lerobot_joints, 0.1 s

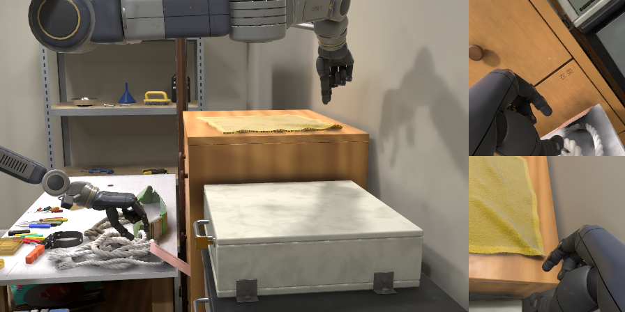R joints 52 93 -83 54 101 -60 -20, 658 -372 1142, 4 2 -100, 94 34 5, 17, tips 15 24 124, 15 69 125, 6 43 74, -10 40 66, -22 39 60. L joints 81 31 -134 83 46 3 -21, 412 28 791, 34 -33 -88, -63 62 -47, 16, tips 15 -25 124, 15 -69 126, 6 -43 75, -9 -40 66, -21 -39 59. Torso joints 674. Camera -420 -944 1236, 77 61 -19, 62 -79 0
{"right_j1.pos": 52.1, "right_j2.pos": 92.7, "right_j3.pos": -82.7, "right_j4.pos": 54.2, "right_j5.pos": 101.1, "right_j6.pos": -59.8, "right_j7.pos": -20.4, "right_grip.pos": 18, "right_thumb_x.pos": 14.9, "right_thumb_y.pos": 24.3, "right_thumb_z.pos": 124.3, "right_index_x.pos": 15.2, "right_index_y.pos": 69.2, "right_index_z.pos": 125.2, "right_middle_x.pos": 6.4, "right_middle_y.pos": 43.3, "right_middle_z.pos": 74.0, "right_ring_x.pos": -9.5, "right_ring_y.pos": 40.2, "right_ring_z.pos": 65.8, "right_little_x.pos": -21.5, "right_little_y.pos": 38.6, "right_little_z.pos": 59.8, "left_j1.pos": 81.1, "left_j2.pos": 31.1, "left_j3.pos": -133.9, "left_j4.pos": 82.9, "left_j5.pos": 45.9, "left_j6.pos": 2.7, "left_j7.pos": -20.8, "left_grip.pos": 16, "left_thumb_x.pos": 15.0, "left_thumb_y.pos": -25.3, "left_thumb_z.pos": 124.1, "left_index_x.pos": 15.5, "left_index_y.pos": -68.5, "left_index_z.pos": 125.9, "left_middle_x.pos": 6.3, "left_middle_y.pos": -43.3, "left_middle_z.pos": 74.7, "left_ring_x.pos": -9.4, "left_ring_y.pos": -39.8, "left_ring_z.pos": 65.8, "left_little_x.pos": -20.9, "left_little_y.pos": -39.0, "left_little_z.pos": 59.5, "t1.pos": 673.6}

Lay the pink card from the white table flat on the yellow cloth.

{"right_j1.pos": 52.1, "right_j2.pos": 92.7, "right_j3.pos": -82.7, "right_j4.pos": 54.2, "right_j5.pos": 101.1, "right_j6.pos": -59.9, "right_j7.pos": -20.4, "right_grip.pos": 18, "right_thumb_x.pos": 14.9, "right_thumb_y.pos": 24.0, "right_thumb_z.pos": 124.2, "right_index_x.pos": 14.8, "right_index_y.pos": 69.4, "right_index_z.pos": 125.0, "right_middle_x.pos": 6.3, "right_middle_y.pos": 43.0, "right_middle_z.pos": 73.8, "right_ring_x.pos": -9.5, "right_ring_y.pos": 40.2, "right_ring_z.pos": 65.9, "right_little_x.pos": -21.3, "right_little_y.pos": 38.6, "right_little_z.pos": 59.4, "left_j1.pos": 83.8, "left_j2.pos": 29.2, "left_j3.pos": -135.0, "left_j4.pos": 82.5, "left_j5.pos": 44.9, "left_j6.pos": 2.7, "left_j7.pos": -22.0, "left_grip.pos": 16, "left_thumb_x.pos": 15.2, "left_thumb_y.pos": -25.2, "left_thumb_z.pos": 124.1, "left_index_x.pos": 15.5, "left_index_y.pos": -67.3, "left_index_z.pos": 125.4, "left_middle_x.pos": 6.1, "left_middle_y.pos": -43.5, "left_middle_z.pos": 74.2, "left_ring_x.pos": -9.5, "left_ring_y.pos": -40.3, "left_ring_z.pos": 65.4, "left_little_x.pos": -21.6, "left_little_y.pos": -39.0, "left_little_z.pos": 59.7, "t1.pos": 673.6}
